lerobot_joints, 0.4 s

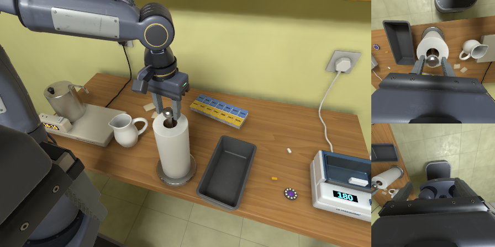R joints -57 38 -9 43 -8 115 46, 370 76 485, 0 0 -100, 0 -100 0, 110. L joints 8 -9 -25 102 -21 75 -127, 272 460 281, 0 0 -100, -99 13 0, 43. Torso joints 477. Camera 484 99 675, -28 62 -73, 93 36 -5
{"right_j1.pos": -56.7, "right_j2.pos": 37.6, "right_j3.pos": -8.8, "right_j4.pos": 43.2, "right_j5.pos": -8.4, "right_j6.pos": 114.7, "right_j7.pos": 46.5, "right_grip.pos": 100, "left_j1.pos": 8.2, "left_j2.pos": -8.9, "left_j3.pos": -24.8, "left_j4.pos": 102.3, "left_j5.pos": -21.3, "left_j6.pos": 75.2, "left_j7.pos": -127.0, "left_grip.pos": 39, "t1.pos": 477.0}

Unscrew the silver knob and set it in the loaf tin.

{"right_j1.pos": -56.7, "right_j2.pos": 37.5, "right_j3.pos": -8.8, "right_j4.pos": 43.3, "right_j5.pos": -8.4, "right_j6.pos": 114.7, "right_j7.pos": 46.5, "right_grip.pos": 100, "left_j1.pos": 4.4, "left_j2.pos": -9.0, "left_j3.pos": -27.9, "left_j4.pos": 102.2, "left_j5.pos": -21.7, "left_j6.pos": 75.5, "left_j7.pos": -162.4, "left_grip.pos": 39, "t1.pos": 477.0}
